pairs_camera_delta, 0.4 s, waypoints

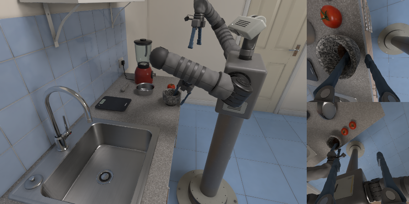R 286 -394 1157, -1 85 52, 60 -41 69, 124. L 174 -12 1189, -29 71 64, 79 55 -26, 49. Camera 1563, 1 -85 -52

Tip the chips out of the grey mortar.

R: position x=+0 y=+0 z=+0 | L: position x=+0 y=+0 z=+0 grip=-49
